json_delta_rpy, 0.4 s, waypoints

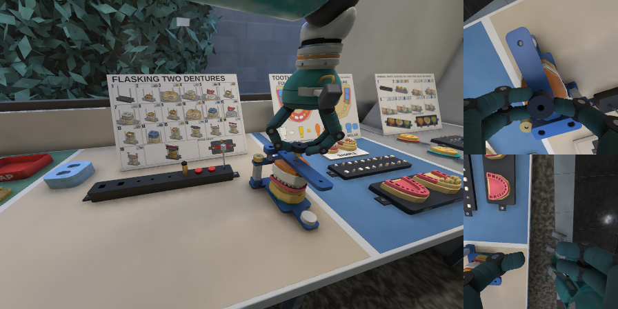R 333 -360 1042, 0 0 -100, -93 -36 0, 34, tips 0 -27 130, 12 25 130, -12 25 131. L 477 -134 929, 1 -2 -100, 16 99 -2, 21, tips 0 21 129, 12 -17 131, -12 -17 131. Base. Head 0 28. Camera 199 0 1071, 88 0 -47, 0 -100 0

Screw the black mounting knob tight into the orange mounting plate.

{"right": {"position": {"x": -0.1, "y": 0.7, "z": 0.4}, "rotation": {"roll": 0.1, "pitch": 0.1, "yaw": 0.0}, "thumb": {"thumb_x": 0.0, "thumb_y": 0.3, "thumb_z": 0.0}, "index": {"index_x": 0.0, "index_y": 0.1, "index_z": -0.4}, "middle": {"middle_x": 0.0, "middle_y": -0.2, "middle_z": -0.1}}, "left": {"position": {"x": 0.0, "y": 0.0, "z": -6.0}, "rotation": {"roll": -0.3, "pitch": -0.2, "yaw": -0.3}, "grip": 0.05, "thumb": {"thumb_x": 0.0, "thumb_y": -6.3, "thumb_z": -2.4}, "index": {"index_x": 0.0, "index_y": 5.4, "index_z": -2.1}, "middle": {"middle_x": 0.0, "middle_y": 5.5, "middle_z": -2.2}}, "base": {"forward": 0.1, "left": 0.0, "turn_left": 0.0}}
